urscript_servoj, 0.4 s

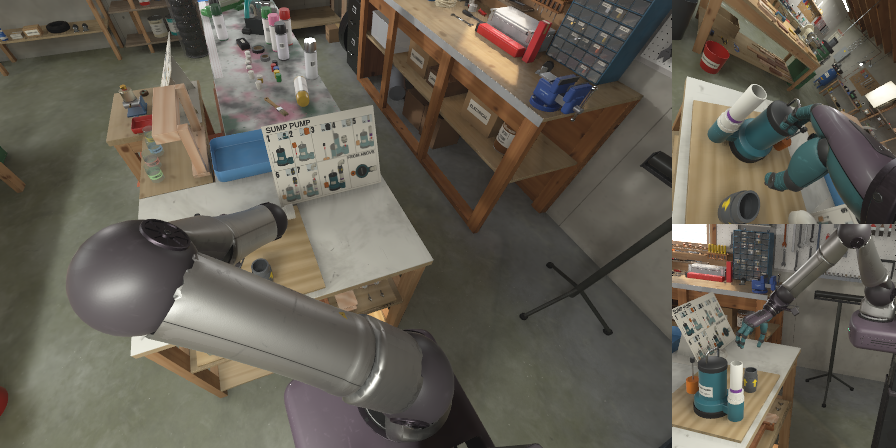R joints -61 51 -53 116 -55 -55 51, 508 241 1099, 20 11 -97, 58 79 21, 69, tips 15 5 125, 24 88 125, 6 89 126, -10 40 66, -21 39 60. Torso joints 887. Base. Camera 11 129 1765, 57 -22 -79, -36 -93 0
servoj([-1.0705, 0.8944, -0.9272, 2.0280, -0.9518, -0.9599, 0.8982])
rq_move(73)
set_thumb([0.015, 0.005, 0.125])
set_index([0.024, 0.088, 0.125])
set_middle([0.006, 0.089, 0.126])
set_ring([-0.010, 0.040, 0.066])
set_little([-0.021, 0.039, 0.060])
set_torso([0.887])
set_base([0.000, 0.000, 0.0000])

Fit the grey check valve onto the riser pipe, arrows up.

servoj([-0.9521, 1.0713, -0.8316, 2.0921, -0.6354, -1.0320, 0.8424])
set_index([0.024, 0.089, 0.125])
set_ring([-0.010, 0.040, 0.065])
